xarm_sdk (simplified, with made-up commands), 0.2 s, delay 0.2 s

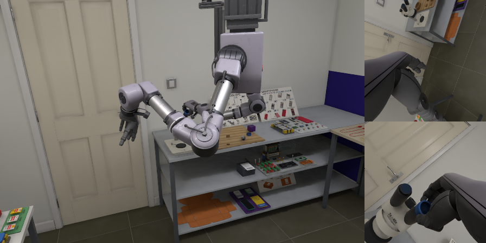R 379 -437 1090, 41 -61 -68, 63 -36 69, 28, tips 15 25 124, 22 67 125, 5 69 125, -12 43 56, -28 40 51. L 450 360 1212, 34 25 -90, -12 97 23, 96, tips 15 12 123, 26 -106 124, 5 -106 125, -16 -106 122, -40 -102 103. Base. Camera -36 1293 1639, 24 -91 -33, -97 -24 -5
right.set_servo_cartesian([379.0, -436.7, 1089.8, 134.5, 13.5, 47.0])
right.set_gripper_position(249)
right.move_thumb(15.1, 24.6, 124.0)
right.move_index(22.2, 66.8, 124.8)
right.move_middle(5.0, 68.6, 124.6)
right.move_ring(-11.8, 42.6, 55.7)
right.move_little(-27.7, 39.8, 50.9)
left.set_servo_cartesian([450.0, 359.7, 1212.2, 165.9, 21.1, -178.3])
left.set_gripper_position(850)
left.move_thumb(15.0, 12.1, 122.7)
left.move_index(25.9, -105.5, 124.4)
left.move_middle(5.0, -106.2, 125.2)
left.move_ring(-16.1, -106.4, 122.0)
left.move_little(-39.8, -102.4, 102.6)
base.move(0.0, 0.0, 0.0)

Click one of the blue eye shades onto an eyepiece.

right.set_servo_cartesian([379.8, -438.4, 1086.5, 134.7, 13.6, 47.0])
right.set_gripper_position(129)
right.move_thumb(15.1, 26.7, 124.0)
right.move_index(22.3, 65.8, 124.8)
right.move_middle(5.0, 67.7, 124.7)
right.move_ring(-11.7, 43.4, 55.8)
right.move_little(-27.6, 40.6, 50.9)
left.set_servo_cartesian([450.6, 359.1, 1212.4, 166.0, 21.2, -178.3])
left.set_gripper_position(847)
left.move_thumb(14.9, 12.2, 122.7)
left.move_index(25.5, -106.2, 124.2)
left.move_middle(5.0, -106.3, 125.1)
left.move_ring(-16.6, -106.4, 122.1)
left.move_little(-39.7, -102.5, 102.5)
base.move(0.1, -0.2, 0.0)
